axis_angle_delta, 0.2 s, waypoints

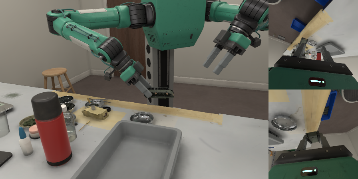R 519 -388 826, 32 56 -77, -86 51 1, 45. L 644 -213 923, -16 -55 -82, 97 -24 -2, 62. Camera 1147 -674 1122, -87 31 -38, 36 93 -6

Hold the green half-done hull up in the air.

right position: 3.1 3.3 0.5; rotation: 0.06 0.06 1.00 1.0; gripper: 3.9
left position: -0.6 -1.0 -1.1; rotation: -0.37 0.07 -0.93 9.2
